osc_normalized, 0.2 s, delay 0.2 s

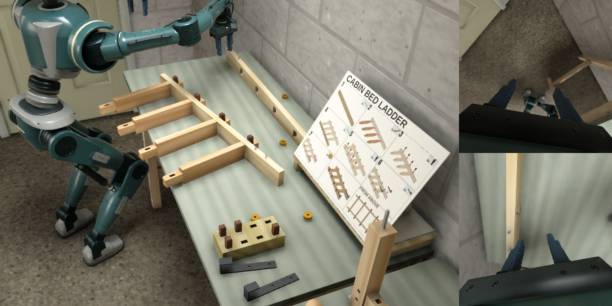R 566 -321 117, 6 0 -100, -100 6 -6, 46. L 585 292 114, -4 -1 -100, 23 -97 0, 75. Base. Camera -713 -1615 964, 57 56 -60, 70 -71 0

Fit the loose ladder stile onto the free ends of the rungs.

[-0.028, -0.278, 0.007, -0.007, -0.009, -0.101, 0.16, 0.000, 0.000, 0.000, 0.000, 0.000, 0.000, -0.36, 0.000, 0.000, 0.000]
